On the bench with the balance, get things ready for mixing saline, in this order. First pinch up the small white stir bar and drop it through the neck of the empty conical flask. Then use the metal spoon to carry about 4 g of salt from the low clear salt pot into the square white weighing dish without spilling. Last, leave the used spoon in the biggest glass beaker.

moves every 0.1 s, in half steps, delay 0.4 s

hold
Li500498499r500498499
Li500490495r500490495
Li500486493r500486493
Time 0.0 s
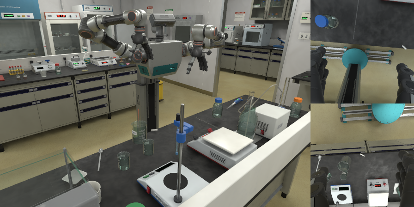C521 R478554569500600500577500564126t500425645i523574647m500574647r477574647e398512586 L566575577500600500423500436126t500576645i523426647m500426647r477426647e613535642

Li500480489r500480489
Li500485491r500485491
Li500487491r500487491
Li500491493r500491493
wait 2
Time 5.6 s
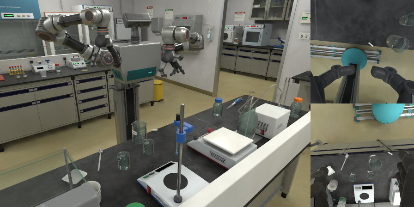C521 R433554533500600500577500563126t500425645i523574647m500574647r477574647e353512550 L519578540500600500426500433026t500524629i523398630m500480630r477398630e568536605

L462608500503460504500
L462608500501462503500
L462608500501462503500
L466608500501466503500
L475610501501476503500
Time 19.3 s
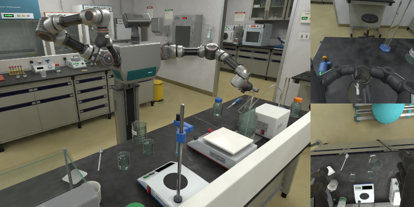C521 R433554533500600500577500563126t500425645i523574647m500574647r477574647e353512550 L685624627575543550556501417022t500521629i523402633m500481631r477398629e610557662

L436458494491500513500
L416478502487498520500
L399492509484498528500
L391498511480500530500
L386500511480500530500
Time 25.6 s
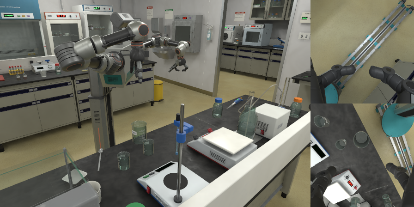C521 R477572509500600501468499595089t500442645i523599633m500549646r477599633e401537475 L559610724510588546598500479022t500521629i523402633m500481631r477397629e503546763

R447570437498450501500t500510493m500490496
R446570440498450501500t500510490m500491499
R445570438498450501500t500510487m500495500
R447570437498450501500t500511489m500495500
R447570437498450501500t500509493m500496500
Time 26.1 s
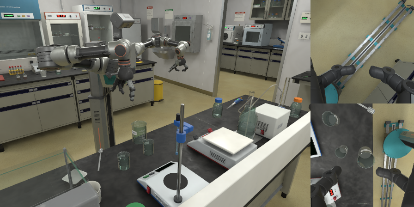C521 R461592491500600501429499571057t500454644i523599633m500528631r477599633e377542487 L559610724510588546598500479022t500521629i523402633m500481631r477397629e503546763

R447570437498450501500t500507497e467526526
R447570437498450501500t500506500m500498500e472528522
R447570436498450501500t500507501e479524518
R448574439498454501500e487528511
R455580448498458501500t500505500
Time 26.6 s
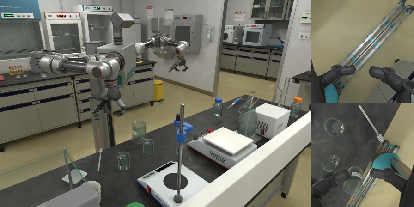C521 R447612475500600501405500531032t500470628i523599633m500520631r477599633e366549496 L559610724510588546598500479022t500521629i523402633m500481631r477397629e503546763

R467590458498468501500t500499500m500499500
R482598477498482501500t500502499i500503497m500495498r500503497e509536489
R495598491t500502500i500504496m500499500r500504496
R499586498t500503499i500503497m500497499r500503497
R500570500t500502500i500504496m500502501r500504496e511526488 Le500498500
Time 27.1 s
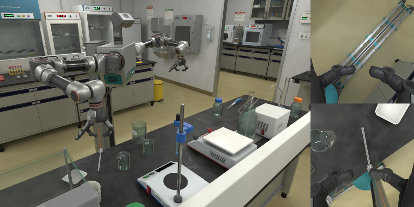C521 R433633459500600501401500489023t500478629i523599633m500518631r477599633e363556498 L559610724510588546598500479022t500521629i523402633m500481631r477397629e504546763

R502550499
R500532500i500504496r500506494
R500514500
Rm500501500r500504496
Rr500504496
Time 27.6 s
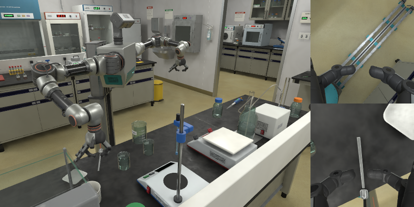C521 R432656457500600500401500483019t500480629i523598633m500516630r477598633e366565494 L559610724510588546598500479022t500521629i523402633m500481631r477397629e503546763

Ri500504496
R498502501r500504496
R499506503
R499510503499498498500
R499510503
R498510501i500504497r500504496
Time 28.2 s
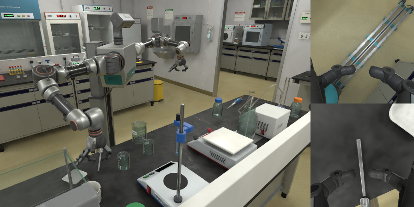C521 R432659457500600500401500484021t500480629i523597634m500518631r477598633e367565494 L559610724510588546598500479022t500521629i523402633m500481631r477397629e503546763

R500512500
R502512499
R500512500i500504496
R500510500r500504496
R500510500i500504497r500504497
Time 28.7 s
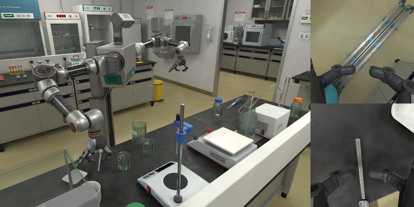C521 R431662457500600500401500483021t500480629i523598633m500518631r477598633e367566494 L559610724510588546598500479022t500521629i523402633m500481631r477397629e503546763

R500514500i500502498r500504497
R500500500i500502498r500504497
Rr500503497
hold
hold
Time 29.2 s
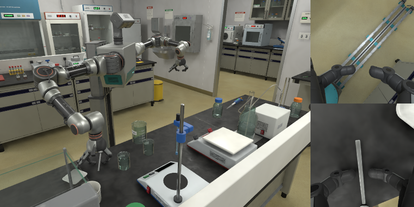C521 R432664458500600499401500483020t500480628i523601631m500518630r477600632e368567493 L559610724510588546598500479022t500521629i523402633m500481631r477397629e503546763

hold
hold
Rt500503500m500497500r500501499
Rt500505500m500495500
hold
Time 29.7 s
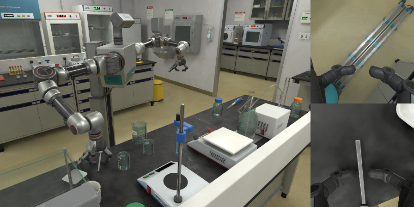C521 R432664458500600500401500483020t500480629i523602629m500518630r477601630e368566493 L559610724510588546598500479022t500521629i523402633m500481631r477397629e503546763

Rt500504500m500495500
Rt500503500m500495500
Rt500503500m500495500
Rt500503500m500495500
Rt500504500m500495500r500502498
Rt500500499m500499500
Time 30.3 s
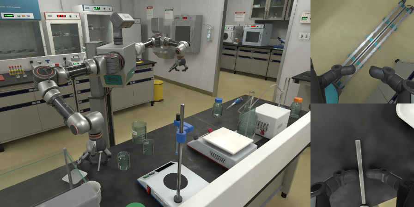C521 R432664458500600500401500483010t500485629i523602629m500513630r477601631e368566493 L559610724510588546598500479022t500521629i523402633m500481631r477397629e503546763

Rt500501498i500498501m500496497r500501499
Rt500502498i500495504r500499501
R500496500t500503498i500494505m500495497r500497502
R500490500t500503499r500497503
R498484501i500495504r500497502
R500482500t500504498i500493505m500495497r500495504
R500480500m500494497r500494504
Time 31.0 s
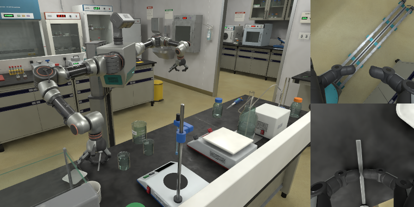C521 R432664458500600500401500483003t500487628i523599631m500508630r477600631e367566493 L559610724510588546598500479022t500521629i523402633m500481631r477397629e503546763

R500478500t500505497i500493504m500493496r500493505
R500476500i500494504m500492496r500494504
R500478500t500506497i500493504m500491496r500493504e494496506
Ri500493504m500491495r500494503
R500496500t500507496m500490494r500494503
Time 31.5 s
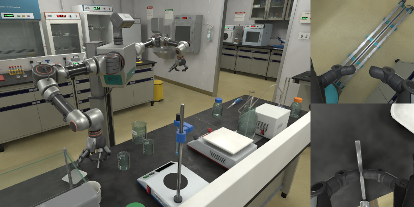C521 R432659458500600500401500483003t500487629i523591638m500507630r477593637e366564494 L559610724510588546598500479022t500521629i523402633m500481631r477397629e503546763

Ri500495502r500494503
Ri500496502r500494503
R500498500
R499484498
R496468493498504501500
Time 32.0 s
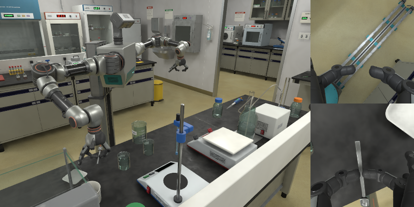C521 R432655458500600500401500483002t500488629i523582643m500507630r477584642e365563495 L559610724510588546598500479022t500521629i523402633m500481631r477397629e503546763

R485446473492514503500
R473428450487524504500e488472515
R463422432482536508500e491472511
R457424424478542510500e499466504
R454424420473546509500e499466504
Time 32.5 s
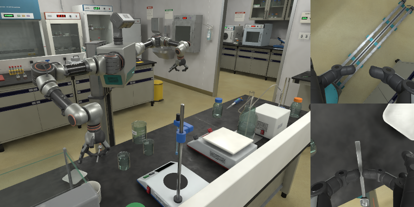C521 R431650456500600498401500485002t500488629i523578645m500507630r477579645e364559497 L559610724510588546598500479022t500521629i523402633m500481631r477397629e503546763

R456424424472548510500e503470501
R457424428472548511500
R461424433472546511500
R464424438472546510500
R468428441472548510500
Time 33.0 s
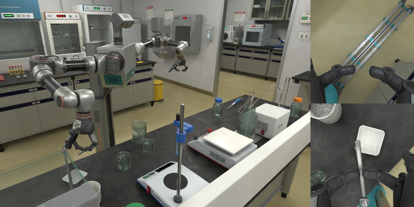C521 R420629437489597480403494523002t500488629i523578645m500507630r477579645e363551498 L559610724510588546598500479022t500521629i523402633m500481631r477397629e504546763

R477442444475548513500e535478471
R489460447478546516500
R507488447483548518500
R524514446486548522500
R534530444487548525500
